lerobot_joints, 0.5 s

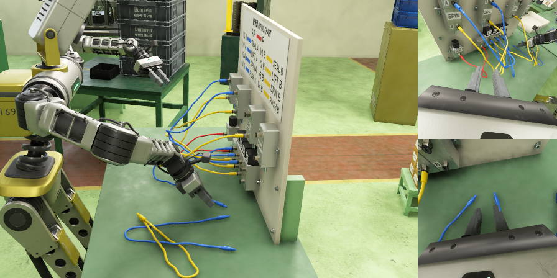R joints 90 45 -119 110 -144 50 84, 516 -177 56, 61 8 -79, 13 -99 0, 26. L joints 76 110 -75 122 -43 43 -52, 380 339 281, 61 -60 -52, -71 -71 -1, 25. Torso joints 411. Base. Camera 383 -1331 758, 10 91 -39, 99 -9 3
{"right_j1.pos": 90.1, "right_j2.pos": 45.3, "right_j3.pos": -118.8, "right_j4.pos": 109.8, "right_j5.pos": -143.7, "right_j6.pos": 50.5, "right_j7.pos": 84.2, "right_grip.pos": 24, "left_j1.pos": 76.2, "left_j2.pos": 110.5, "left_j3.pos": -74.6, "left_j4.pos": 122.3, "left_j5.pos": -42.7, "left_j6.pos": 43.4, "left_j7.pos": -51.7, "left_grip.pos": 23, "t1.pos": 410.7, "forward.pos": 0.0, "left.pos": 0.0, "turn_left.pos": 0.0}

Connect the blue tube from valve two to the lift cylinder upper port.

{"right_j1.pos": 88.4, "right_j2.pos": 41.7, "right_j3.pos": -117.3, "right_j4.pos": 108.7, "right_j5.pos": -144.1, "right_j6.pos": 52.8, "right_j7.pos": 86.1, "right_grip.pos": 24, "left_j1.pos": 76.2, "left_j2.pos": 110.4, "left_j3.pos": -74.7, "left_j4.pos": 122.3, "left_j5.pos": -42.7, "left_j6.pos": 43.4, "left_j7.pos": -51.8, "left_grip.pos": 23, "t1.pos": 410.7, "forward.pos": 0.2, "left.pos": 0.0, "turn_left.pos": 0.0}
